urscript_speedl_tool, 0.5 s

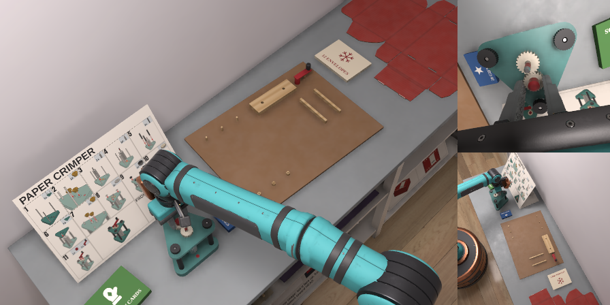R -216 1252 667, 0 100 0, -76 0 -65, 27. Camera 1403, -6 82 57, 100 7 0

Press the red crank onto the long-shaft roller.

speedl(in_tool([-0.035, -0.107, -0.071, 0.00, 0.00, -0.11]), a=5)
rq_move(172)
